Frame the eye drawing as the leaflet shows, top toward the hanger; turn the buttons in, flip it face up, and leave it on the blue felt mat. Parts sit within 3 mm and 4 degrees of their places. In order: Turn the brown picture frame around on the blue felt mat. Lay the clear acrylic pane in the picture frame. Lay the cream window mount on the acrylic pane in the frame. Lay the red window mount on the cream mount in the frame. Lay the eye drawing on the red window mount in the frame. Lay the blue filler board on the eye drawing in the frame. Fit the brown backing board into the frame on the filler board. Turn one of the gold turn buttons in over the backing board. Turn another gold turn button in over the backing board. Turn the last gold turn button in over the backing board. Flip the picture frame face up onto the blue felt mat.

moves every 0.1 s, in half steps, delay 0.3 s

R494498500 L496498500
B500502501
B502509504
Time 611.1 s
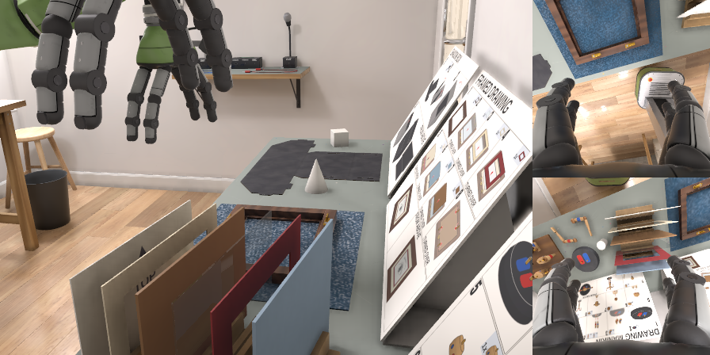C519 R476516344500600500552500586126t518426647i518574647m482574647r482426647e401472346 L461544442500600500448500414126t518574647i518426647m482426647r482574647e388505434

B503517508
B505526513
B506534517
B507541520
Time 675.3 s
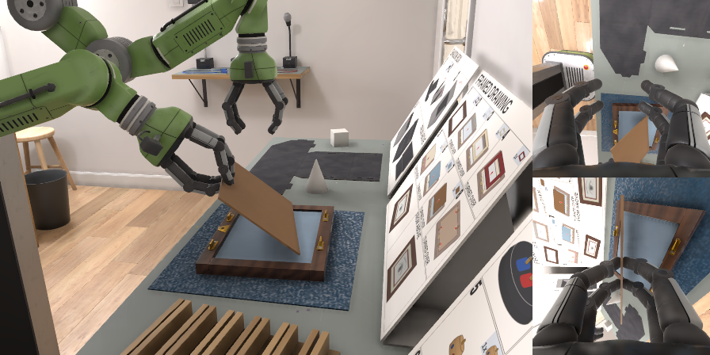C519 R481567436577564501436577497000t519495645i518507646m482506646r482494645e361535408 L492561502500600500598500481054t518535646i518465647m482465646r482535646e420526508

R526498524500524500500t500508496i500487494m500487494r500512494
R525496522500522500500t500499500i500501500m500500501r500499500
R521492513500516504500t500499500m500501500
R519486503501510513500t500499500i500501500m500502500r500499500
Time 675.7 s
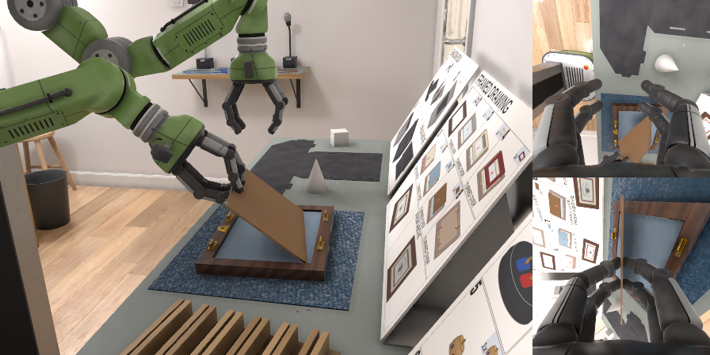C519 R485570437576565495435576502000t519495645i518507646m482506646r482494645e367536409 L492560502500600500598500481054t518535646i518465647m482465646r482535646e420526508

R523478497503504523500t500498499i500501499m500502499r500499499
R524472496505500526500t500494500i500505500m500505500r500495500
R507478497505502517500t500491500i500509500m500508500r500492500
R487490501505504507500t500493501r500493501
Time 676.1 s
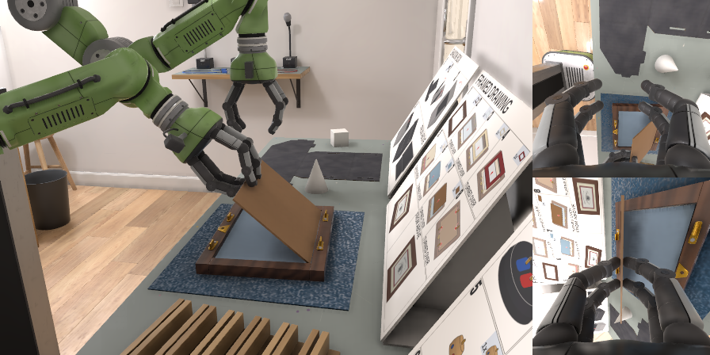C519 R490568440572568486433574510001t519493646i518510646m482509647r482491646e377536414 L492561502500600500598500481054t518535646i518465647m482465646r482535646e420526508

R471512504504502505500i500504500m500504500
R465534504503500507500i500500501
R465552504503500507500t500499500i500499500
R467562505501500508500
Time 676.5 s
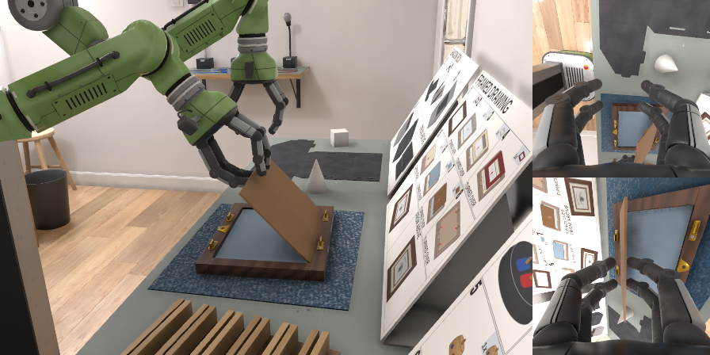C519 R492565440563577487425564514016t519484646i518517646m482516647r482485646e384534417 L492561502500600500598500481054t518535646i518465647m482465646r482535646e420526508

R474568505501500508500
R480566504502500506500
R487548501502500504500
R492530501502500504500
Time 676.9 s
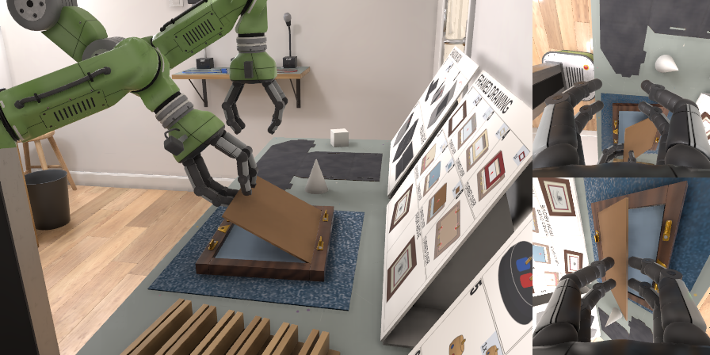C519 R485575441559580489421560515018t519483646i518517647m482517647r482484646e379536415 L492560502500600500598500481054t518535646i518465647m482465646r482535646e420526508

R492514501502500504500
R489502500500500504500
R487500501501500506500
R488498503501500508500
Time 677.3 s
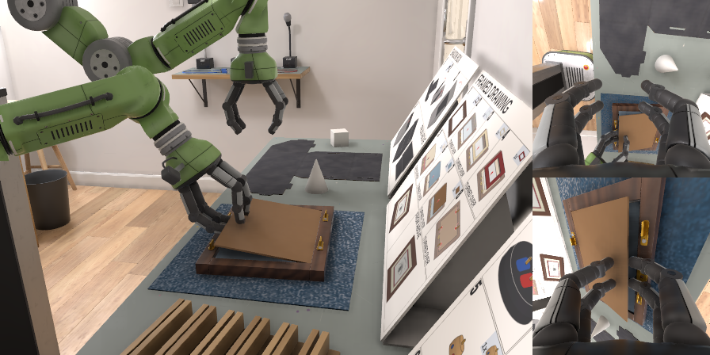C519 R482586442555583489419556516018t519483646i518517647m482517647r482484646e378537414 L492561502500600500598500481054t518535646i518465647m482465646r482535646e420526508

R492498501m500502500
Rm500501500
hold
hold
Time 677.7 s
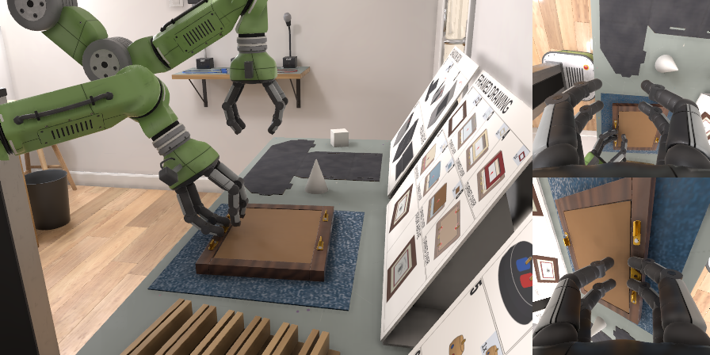C519 R480587442552585490416552516018t519483646i518517646m482516646r482484646e378537414 L492561502500600500598500481054t518535646i518465647m482465646r482535646e420526508

R498480494502500504500t500494500i500506500m500506500r500493500 L497524473e498504494
R499462487502500510500t500488500i500512500m500512500r500488500 L498550444e493510490
R500470474503500518500t500484500i500516500m500517500r500483500 L498562431e497516488
R499490461505500526500t500488500i500513500 L498562431500500500500e497518488
R500502454505500533500t500493500 L497562432
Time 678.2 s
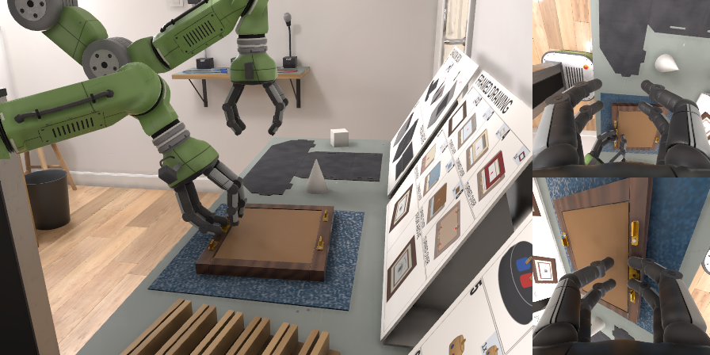C519 R479586442550586490416551516018t519483646i518517646m482517646r482484646e379536414 L492561501500600500598500482054t518535646i518465647m482465646r482535646e420526507

R500504454506500534500r500496500 L497558438
R499506452506500534500 L499536461
R499506452506500534500i500501500 L498510486
R499506452506500534500 L497500497
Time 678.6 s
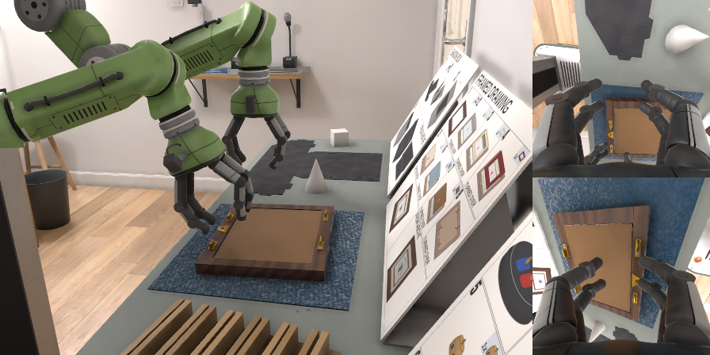C519 R479582435534594493408534518051t519466646i518533647m482534646r482467647e385534416 L492576485499600501598501482054t518535646i518465647m482465646r482535646e420530505

R499504457505500533500
R500502474502500521500
hold
hold
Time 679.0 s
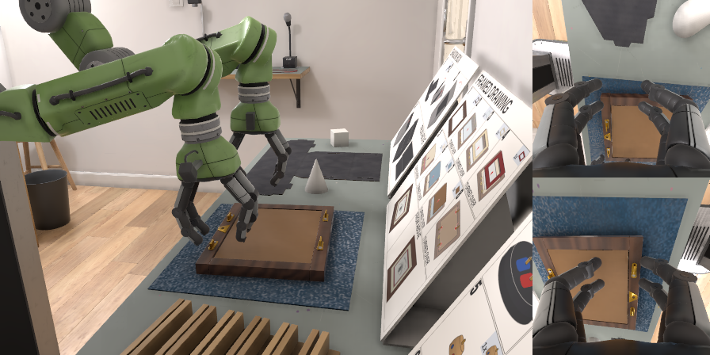C519 R478584424509600499402509518053t519465646i518535646m482535646r482465647e397531416 L492581480500600500598500482054t518535646i518465647m482465646r482535646e420531504

hold
R497498499
L499500494
R497502499 L512508458
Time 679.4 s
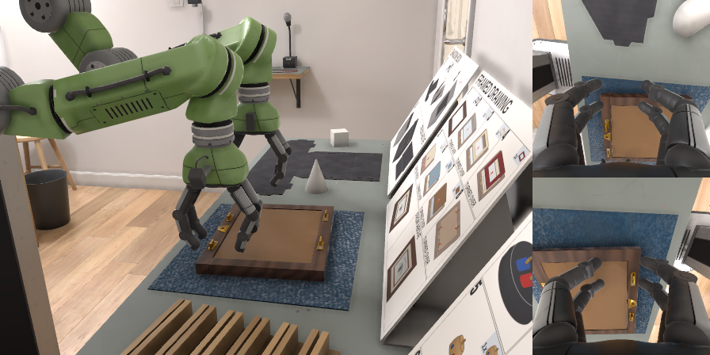C519 R478585421500600500402500518054t519465646i518535646m482535646r482465647e402529416 L492581480500600500598500482054t518535646i518465647m482465646r482535646e420531504

R497504499 L527516416
L534518398
R500502500 L530520402
R498512501 L517530438
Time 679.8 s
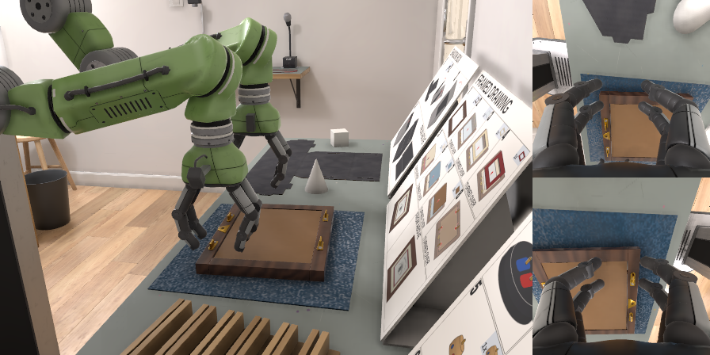C519 R478584421500600500402500518054t519465646i518535646m482535646r482465647e402529416 L492581479500600500598500482054t518535646i518465647m482465646r482535646e422531503

R500522500 L504536479
R512516497 L498524501
R524504494 L497508503
R526500495
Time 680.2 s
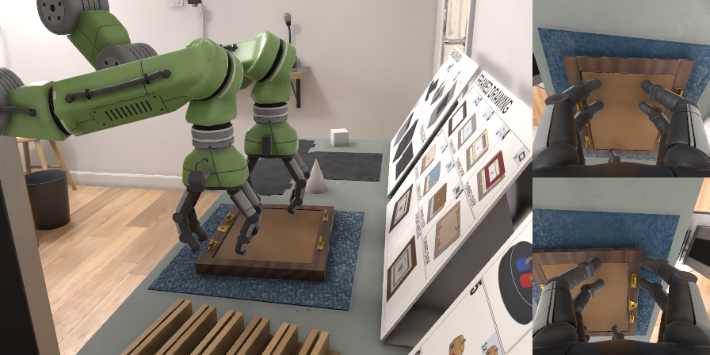C519 R478586421500600500402500519054t519465646i518535646m482535646r482465647e402529416 L499586459499600501598501481054t518535646i518465647m482465646r482535646e432529494

R526498500 L497508503
R525498507m500498500
R520498511m500497500 Lm500500501
R513498510 Lr500501501
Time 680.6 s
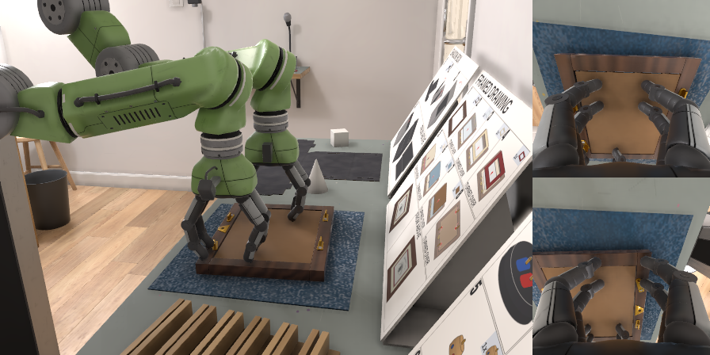C519 R482589420500600500402500518054t519465646i518535646m482537646r482465647e406529416 L499589457500600500598500482053t518535646i518466646m482465646r482535646e432529494

R508498508m500497500 L493504503i500499501
R512492503m500497500 L479488502
R520486500 L461472501
R523494508 L436472499r500499500
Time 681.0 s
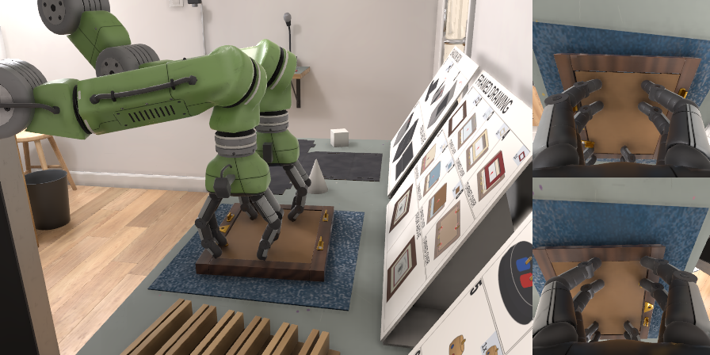C519 R487588421500600500402500518054t519465647i518535646m482536647r482465647e410527416 L500589457500600500598500481054t518535646i518465646m482465646r482535646e432529494

R522510516m500501500 L420490497i500501500
R515516515 L445510498
R505514507 L482522499
R500510500 L511518495
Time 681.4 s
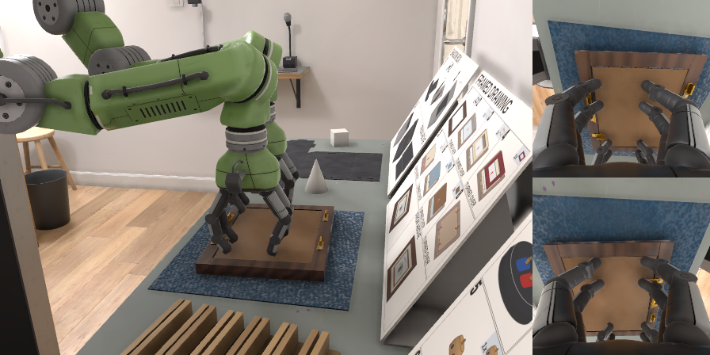C519 R490587422500600500402500518054t519465647i518535646m482534647r482465647e414526417 L494586457500600500598500482055t518535646i518464647m482465647r482536647e425530496

L526506491
L530500494
L527498501m500501499
Rr500498501 L521498508m500502499
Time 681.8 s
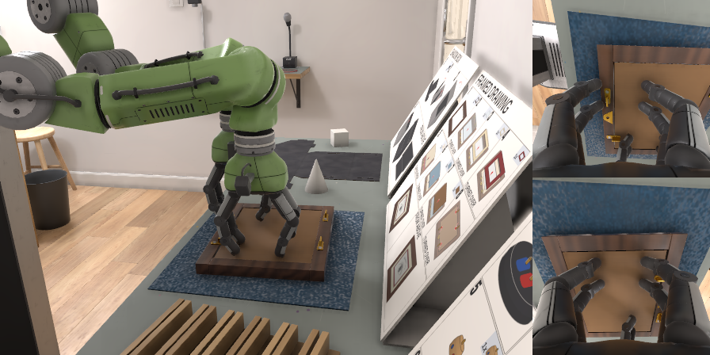C519 R493589424500600500402500518054t519465647i518535646m482535646r482466646e417525417 L486588457500600500598500481054t518535646i518465647m482465647r482535647e421531498

L518500512m500503499
Rr500497501 L514500512
Ri500499501 L509496507m500504499
L512486502
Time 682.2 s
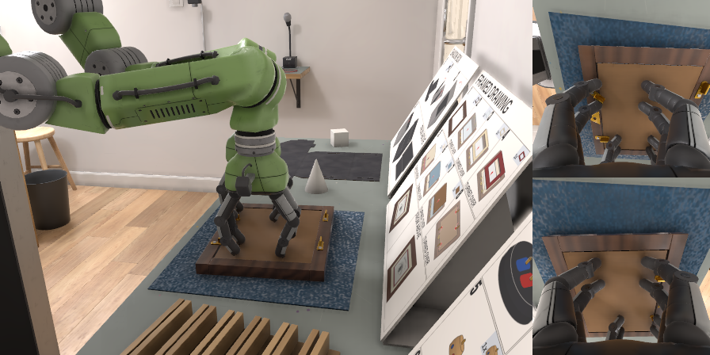C519 R493589424500600500402500518054t519465647i518536646m482535646r482466646e417525417 L492588456500600500598500482054t518535646i518465647m482463647r482535647e426530496

Rm500499501r500496501 L523476499
L555482502m500500501
L586492507m500499501
Rr500496501 L601498511
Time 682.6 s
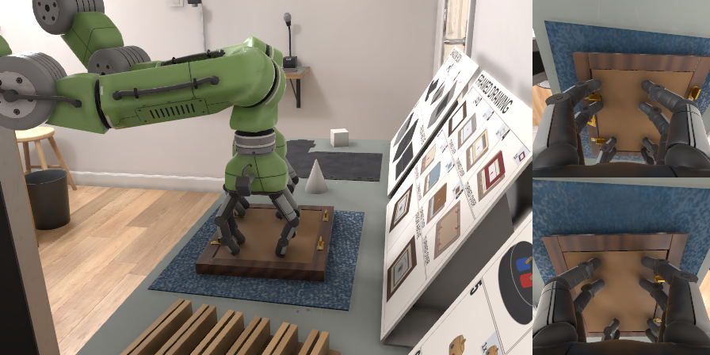C519 R493589424500600500402500518054t519465647i518535646m482535646r482466646e417525417 L495587458500600500598500482054t518535646i518465647m482466646r482535647e428530496

L597500513m500499500
L560510509
L517520504
Rr500495501 L483518505
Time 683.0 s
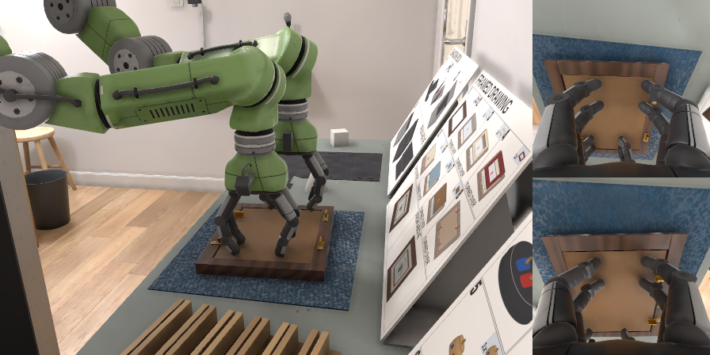C519 R493589424500600500402500518054t519465647i518535647m482535647r482466646e417525417 L508585459499600500598501482054t518535646i518465647m482466647r482535647e441524492

L471506508
Ri500498500 L469500505
Rr500495501 L473500498
L477500492r500497499
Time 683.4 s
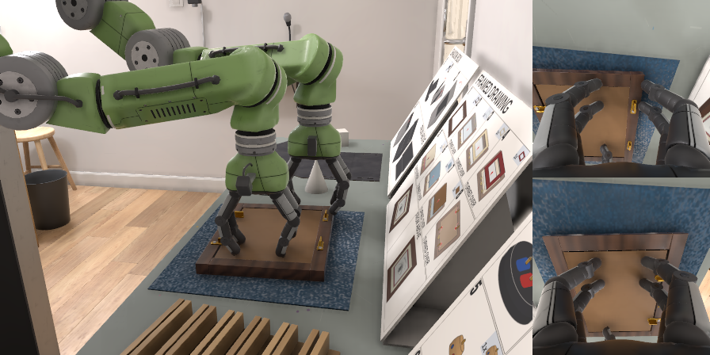C519 R493589424500600500402500518054t519465647i518536647m482535647r482466647e417525417 L517588461499600500598501481054t518535646i518465647m482465647r482535647e446523491

L480500489
L484502489
R499506498 L491498493r500497499
R517490499 L487492499r500497500
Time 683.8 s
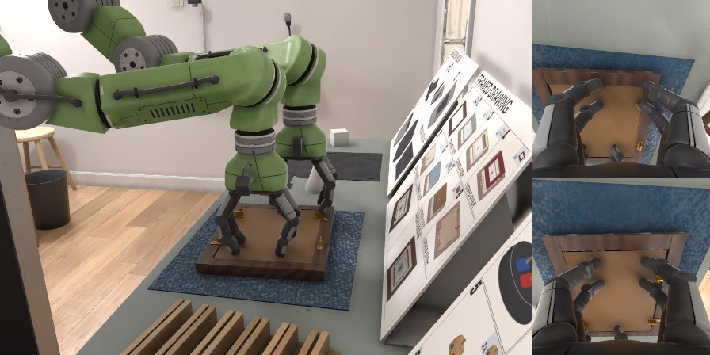C519 R493589424500600500402500518054t519465647i518535647m482535647r482465647e417525417 L512588461500600500598500482054t518535646i518465647m482465647r482537647e441525492

R539474499 L478486501
R554474499i500501500r500499500 L473496492
R556486500m500500499r500503499 L471510484r500501500
R558494499 L479510487
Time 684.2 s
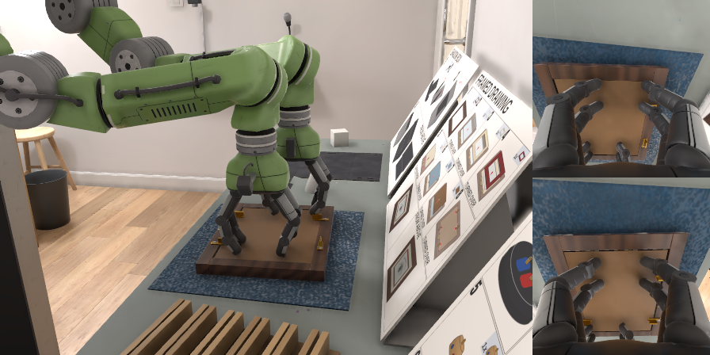C519 R494589424500600500402500518053t519465647i518535647m482535647r482465647e418525418 L509588459500600500598500482054t518535646i518465647m482465647r482535646e439526492

R554498499 L491504495
R533510501 L497506499
R505520502501500497500r500501500 L498512501
R483516505
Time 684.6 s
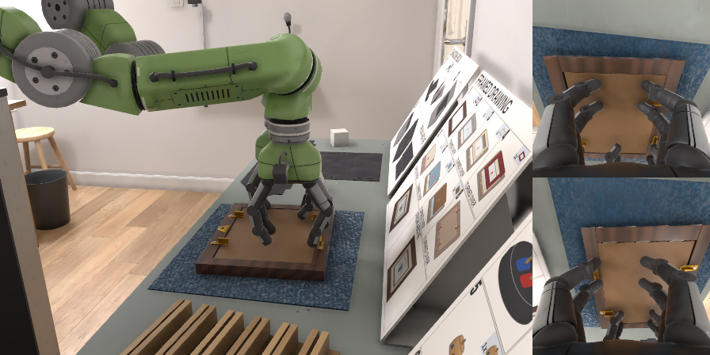C519 R507585424499600500402499518054t519465647i518535647m482534647r482463647e431517418 L504589457500600500598500482054t518535646i518465647m482465647r482534646e435527493

R470506506 L496508500i500501500
R469500505 Li500501500
R473500498r500502500 Lr500501501
R477500492r500503500
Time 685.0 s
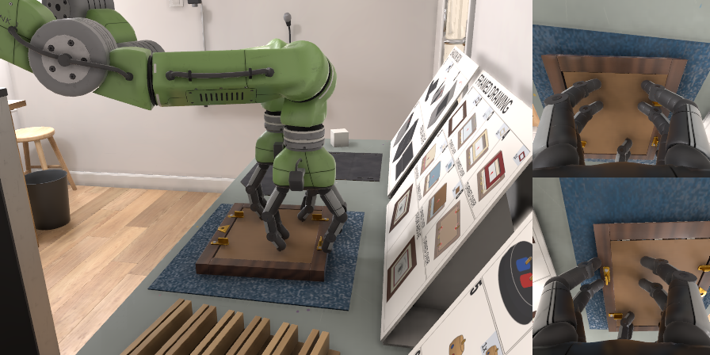C519 R510588425500600500402500519054t519465647i518535647m482535646r482464647e434516418 L504589457500600500598500482055t518535646i518464646m482465646r482534646e435527493

R480500489
R484500489r500504500 Lm500500501
R489498494 L498506501i500502501
R487488499r500504499 L498490501
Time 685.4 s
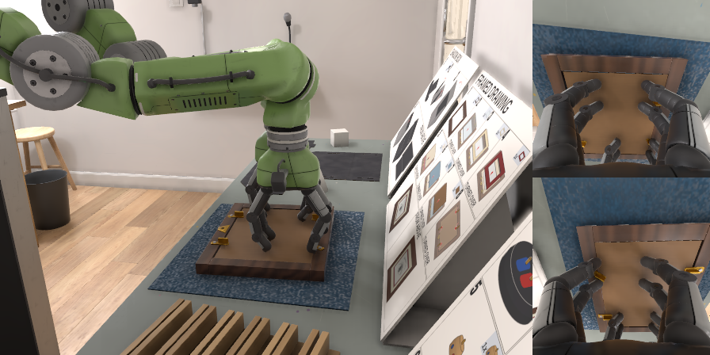C519 R505588425500600500402500519054t519465647i518535647m482535646r482463647e428520418 L504589457500600500598500482055t518535646i518464646m482465646r482535646e435527492

R487480499498498501500 L502474506502504499500
R498480486495488498500 L527470517506514493500
R514486468491476495500r500499500 L552480530510524487500i500499499
R527492456487470495500r500498501 L569488540511532484500m500500499
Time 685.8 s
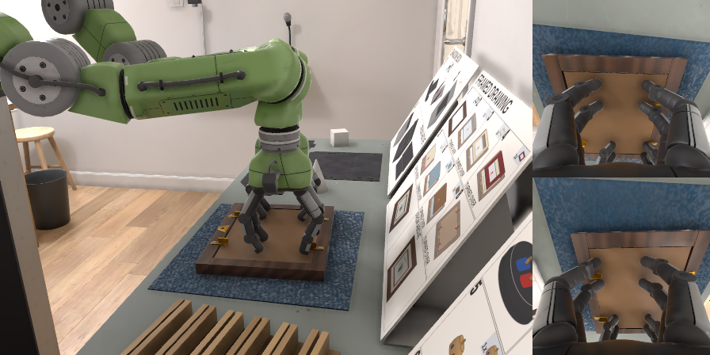C519 R502587423500600500402500519054t519465647i518535647m482535646r482466647e425521417 L504589457499600500598501482054t518535646i518465647m482465647r482535647e435527493

R534496453486466493500 L574494544513534484500
R535496450486464493500 L576496545514536483500
R533496451486466493500 L570496542513534484500
R531496450486466493500 L542494527508522488500
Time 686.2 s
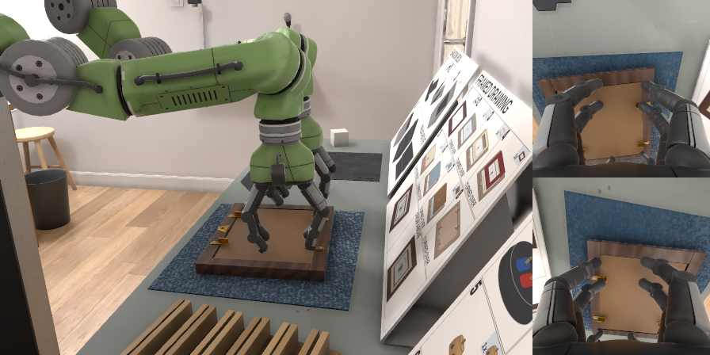C519 R504585419503600496400503507054t519465647i518535647m482535646r482467646e425520417 L512585461506600504595496469053t518535646i518466647m482465647r482535647e439526492

R530496452486468493500 L514496512
R518496471491478493500
hold
hold
